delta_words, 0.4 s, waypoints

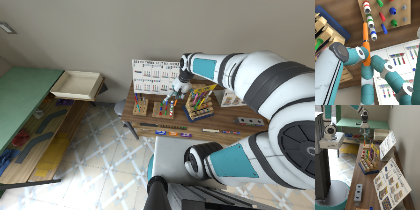R 129 541 401, -3 100 8, -24 -8 97, 7, tips 0 -11 145, 100 -33 140, 6 9 146, -8 10 146, -89 -29 145. Base. Camera 844, 0 86 51, 100 0 0

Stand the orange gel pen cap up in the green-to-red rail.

R right 109 up 36 away 12 cw 5 close 7t500508495i500500500m496494496r506494495l500500500 B500500500
